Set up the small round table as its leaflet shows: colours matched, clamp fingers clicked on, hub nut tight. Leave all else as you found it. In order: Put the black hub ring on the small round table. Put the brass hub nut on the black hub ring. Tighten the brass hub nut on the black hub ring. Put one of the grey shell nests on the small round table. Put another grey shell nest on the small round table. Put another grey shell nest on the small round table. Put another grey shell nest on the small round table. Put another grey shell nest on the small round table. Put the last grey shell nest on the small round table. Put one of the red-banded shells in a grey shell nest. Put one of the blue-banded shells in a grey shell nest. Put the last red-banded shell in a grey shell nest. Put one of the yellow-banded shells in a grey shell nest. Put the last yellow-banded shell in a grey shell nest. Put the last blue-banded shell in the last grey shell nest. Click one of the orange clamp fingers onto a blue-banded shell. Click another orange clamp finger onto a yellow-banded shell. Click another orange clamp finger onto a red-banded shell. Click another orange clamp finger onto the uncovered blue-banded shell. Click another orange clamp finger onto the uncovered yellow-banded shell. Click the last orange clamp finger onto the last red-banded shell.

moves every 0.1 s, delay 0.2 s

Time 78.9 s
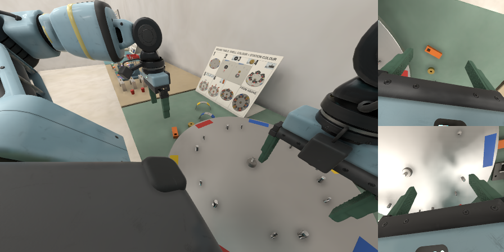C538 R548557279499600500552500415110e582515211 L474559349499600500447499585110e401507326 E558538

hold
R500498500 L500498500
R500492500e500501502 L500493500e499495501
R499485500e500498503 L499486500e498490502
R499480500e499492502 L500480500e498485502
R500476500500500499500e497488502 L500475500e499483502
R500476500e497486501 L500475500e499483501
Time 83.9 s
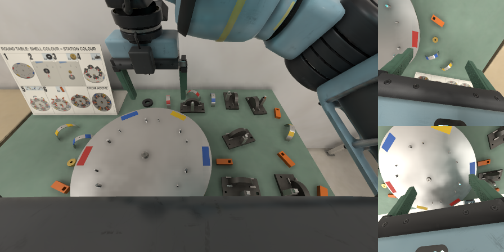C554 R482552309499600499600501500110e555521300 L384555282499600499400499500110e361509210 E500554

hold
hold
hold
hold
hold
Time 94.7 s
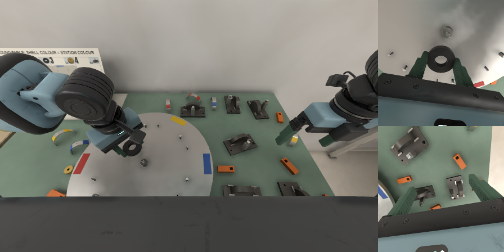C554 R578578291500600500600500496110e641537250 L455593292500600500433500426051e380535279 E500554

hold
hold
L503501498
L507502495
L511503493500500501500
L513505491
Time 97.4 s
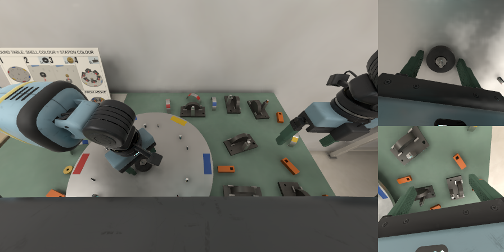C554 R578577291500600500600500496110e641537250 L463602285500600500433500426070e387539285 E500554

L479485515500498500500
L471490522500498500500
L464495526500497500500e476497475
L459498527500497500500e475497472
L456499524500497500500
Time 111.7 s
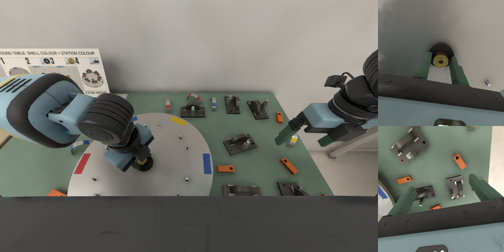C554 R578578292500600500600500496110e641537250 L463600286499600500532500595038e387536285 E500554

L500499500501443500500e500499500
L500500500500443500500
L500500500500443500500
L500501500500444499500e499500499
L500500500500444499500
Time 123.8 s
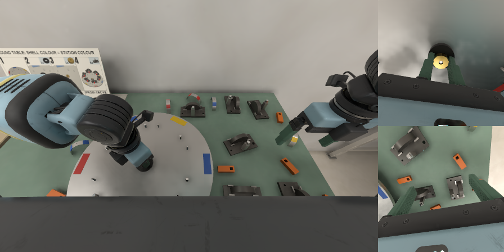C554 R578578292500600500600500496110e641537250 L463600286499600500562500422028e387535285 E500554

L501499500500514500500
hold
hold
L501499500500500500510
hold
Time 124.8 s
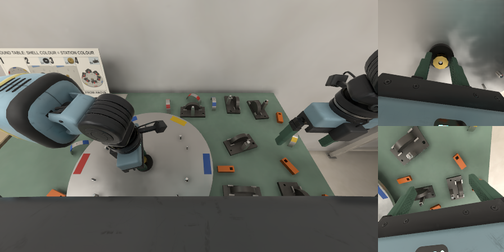C554 R578578292500600500600500496110e641537250 L463600286499600500527500404038e387535286 E500554

L500500500500444500500e501500501
L500500500500443500500
L500500500500443500500
L500500500501443500500e499499500
L500500500501443500500
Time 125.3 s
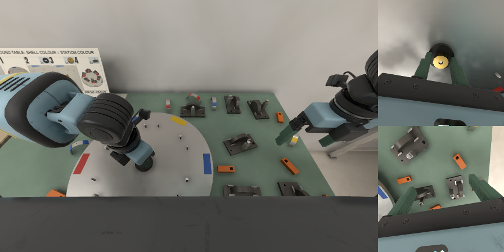C554 R578578291500600500600500496110e641537250 L463600286500600500594500465038e387536285 E500554

L500500500500443500500
L500501500500444500500e501500501
L500500500500444500500
L500500499500443500500
L500500500501443500500e500499500
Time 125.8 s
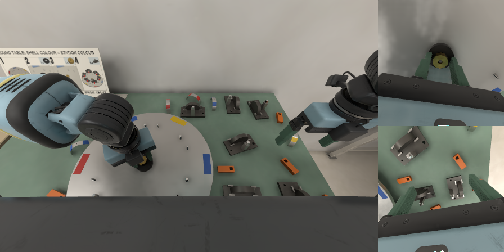C554 R578578291500600500600500496110e641537250 L463600286499600500576501565038e387536285 E500554

L500500500501443500500
L500500500500443499500
L500501500500444499500e498501499
L500500500500444500500
L500500500500443500500
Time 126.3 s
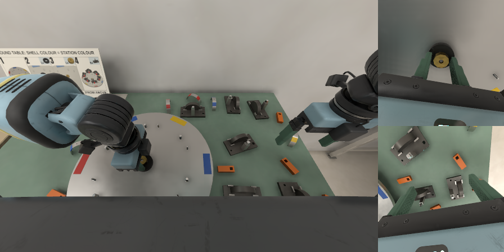C554 R578578292500600500600500496110e641537250 L463600286500600500478500598038e387537285 E500554

L500500500500443500500e500500500
L500500500501443500500
L500500500501443500500
L500500500500444499500e498500499
L500500500500443499500
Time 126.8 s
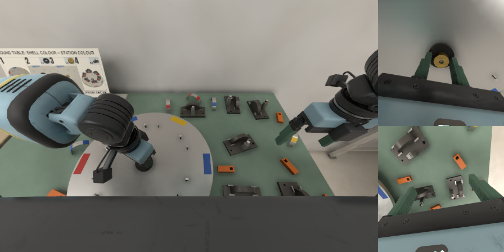C554 R578578292500600500600500496110e641537250 L463600286499600500404499528038e387537286 E500554

L500500500500443500500
L500500500500444500500e500500500
L500500500501444500500
L500500500501452500500
L501500500500474500500
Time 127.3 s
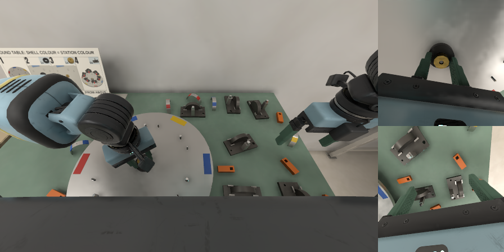C554 R578578292500600500600500496110e641537250 L463600286499600500430499429038e387537285 E500554

L500500500500492500500
hold
hold
L500500500500500500462
hold
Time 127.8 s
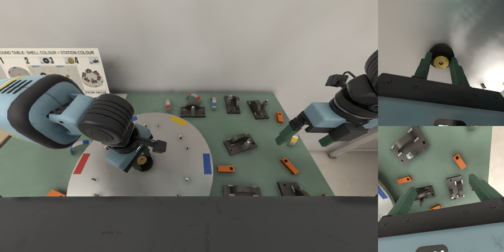C554 R578578292500600500600500496110e641537250 L463600286499600500458500409038e387538285 E500554

hold
hold
L500500500500509500500
L500500500500529500500e500497500
L500500500500546500500
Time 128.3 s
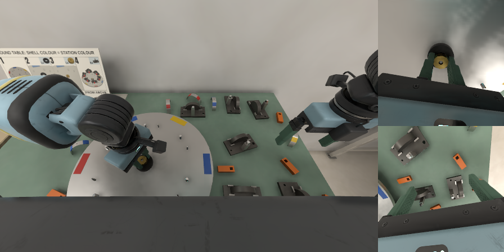C554 R578578292500600500600500496110e641537250 L463600286499600500453500412027e387538285 E500554

L500500501500552500500
L501500501499552500500e499498500
L501500501500552500500
L501500501499553500500
L501500501499553501500
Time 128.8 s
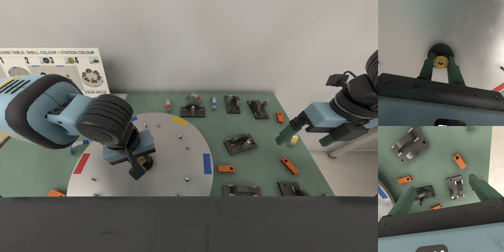C554 R578578292500600500600500496110e641537250 L463600286500600500401500485027e387537285 E500554

L501500501500553501500e503497502
L501500501500553501500
L501500501500553501500
L502500501500553501500e503497502
L502500501500552501500
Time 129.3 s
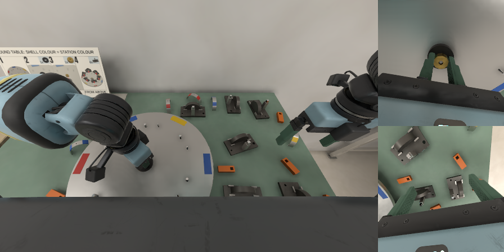C554 R578577291500600500600500496110e641537250 L463600285500600500434500575027e387537285 E500554

L502500501500553501500
L502500500500553500500e503498501
L502500500500553500500
L502500500500553500500
L502499500500553500500
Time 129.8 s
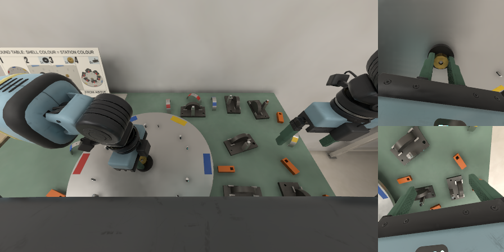C554 R578577291500600500600500496110e641537250 L463600285500600500528500596027e387536285 E500554

L502499500500553501500e503497502
L502499500500553501500
L502499499499553500500
L502499499499552500500e500497500
L501499499500552501500
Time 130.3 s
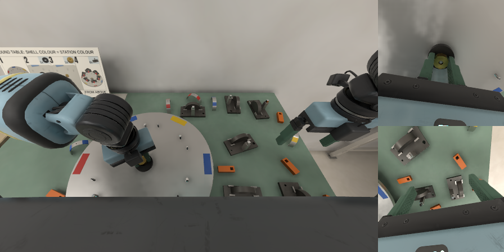C554 R578577291500600500600500496110e641537250 L463600286500600500596500529027e387536285 E500554

L501499499499553501500
L501499499499553501500
L501499499500553501500e501497501
L501499499500553501500
L501499499500553501500
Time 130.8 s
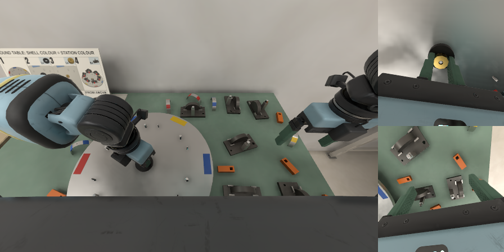C554 R578578292500600500600500496110e641537250 L463601286500600500576500435027e387536285 E500554

L500499500500545501500
L500499500500524501500
L500499500500507501500
hold
hold
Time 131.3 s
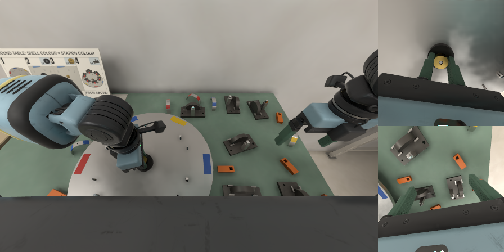C554 R578578292500600500600500496110e641537250 L463601286500600500525500403027e387536285 E500554

hold
hold
L500498500
hold
hold
L500498500500500501511
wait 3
L500500500500491500500e502496501
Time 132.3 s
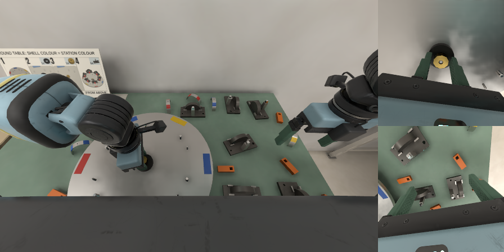C554 R578578292500600500600500496110e641537250 L463600286500600500525500403038e387536285 E500554

L500500500500470500500
L500500499500452500500
L500500500501446500500
L500501500501445500500e499499500
L500500500500445500500
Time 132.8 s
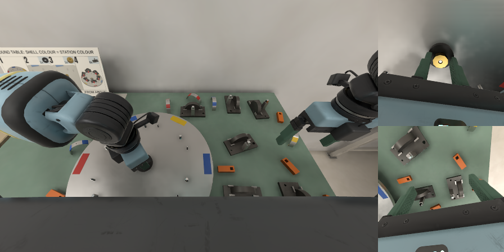C554 R578577291500600500600500496110e641537250 L463599285499600500576501435038e387535285 E500554

L500500500500445499500
L500501500500445499500e499500499
L500500500500445500500
L500500500500445500500
L500500500500445500500
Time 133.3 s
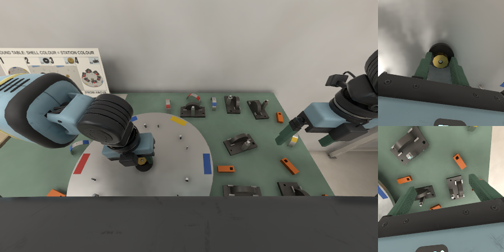C554 R578578292500600500600500496110e641537250 L463600286500600500594500533038e387535285 E500554

L500500500500445500500e500499500
L500500500500445500500
L500500500501445500500
L500501500500445500500e502500501
L500500500500445500500
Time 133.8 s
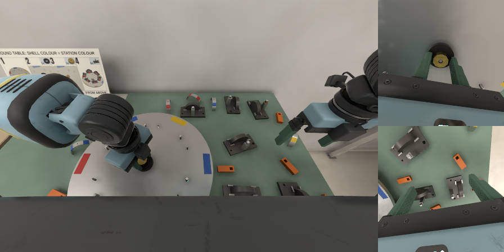C554 R578578292500600500600500496110e641537250 L463601286500600500519500598038e387537285 E500554

L500500500500445500500
L500500500501445500500
L500500500500445500500e500499500
L500500500500445499500
L500500500500453499500
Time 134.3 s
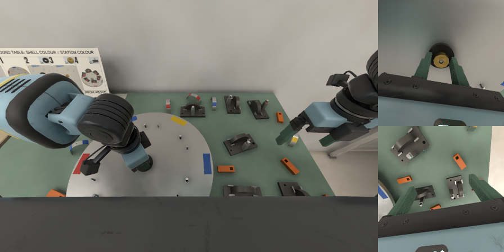C554 R578578291500600500600500496110e641537250 L463600286499600500425499566038e387536285 E500554

L500500499500474500500
L500500500
hold
hold
hold
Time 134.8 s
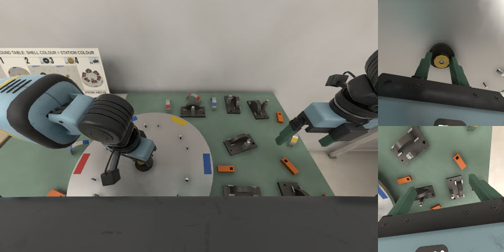C554 R578578291500600500600500496110e641537250 L463600286499600500404499528038e387537285 E500554

hold
hold
L500501500
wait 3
L500500500500500500462
hold
hold
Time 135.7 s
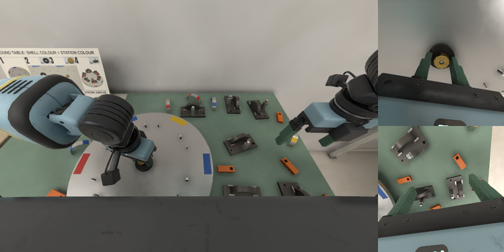C554 R578578292500600500600500496110e641537250 L463601286499600500404500528033e387537285 E500554

hold
L501500500500508500500
L501500500500528500500e499497500
L501500500500544500500
L501500500500550500500
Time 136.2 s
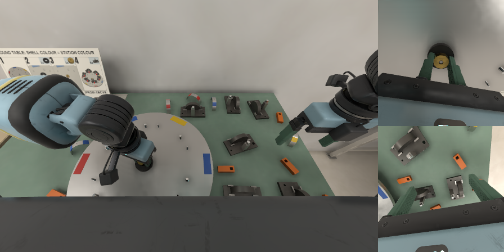C554 R578578292500600500600500496110e641537250 L463601286499600500411499546029e387537285 E500554

L501499500499551500500e499498500
L501499500499552500500
L501499500500552500500
L501499500500551500500e499498500
L501499500500551500500
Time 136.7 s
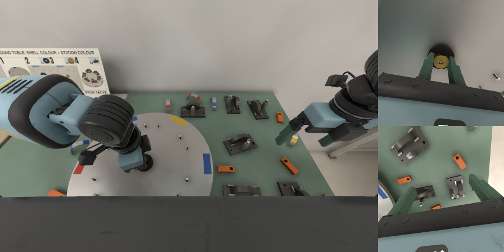C554 R578578292500600500600500496110e641537250 L463601286499600500487500599029e387537285 E500554

L501499500500551500500
L501499500499551500500e500497500
L501499500500551501500
L501499500500546501500
L501499500499533500500
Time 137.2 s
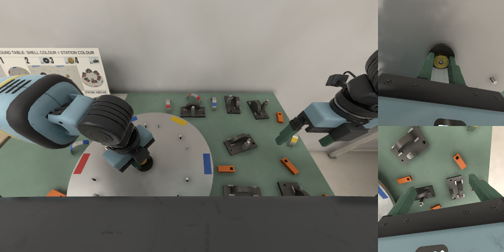C554 R578578292500600500600500496110e641537250 L463601286500600500574500567029e387536285 E500554

L501499500499523500500
L501499500500519500500
L501499501500519500500
L501499501500519500500e500496500
L501499501500519500500
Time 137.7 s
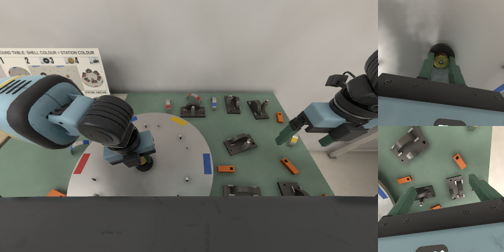C554 R578578292500600500600500496110e641537250 L463601286500600500597500525029e387536285 E500554

L501499500500519500500
L501499500500518500500
L501499500500519500500
L501499500500519500500
L501499500500519500500
